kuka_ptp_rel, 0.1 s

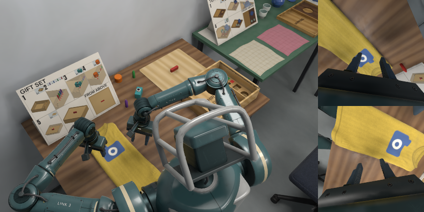R joints 106 11 -105 98 -73 70 -57, 397 45 124, -3 12 -99, 66 75 7, 51. L joints 93 59 -90 115 91 -86 15, 423 234 123, 7 -7 -100, 66 75 -1, 53. Torso joints 320. Base. Camera -254 277 1172, 58 -29 -76, -44 -90 1

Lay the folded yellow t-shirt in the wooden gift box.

R: PTP_REL {A1 -0.52, A2 -0.72, A3 -0.60, A4 -1.92, A5 0.80, A6 -0.81, A7 2.28}
L: PTP_REL {A1 -0.59, A2 0.37, A3 -0.01, A4 0.97, A5 0.00, A6 1.05, A7 -3.25}
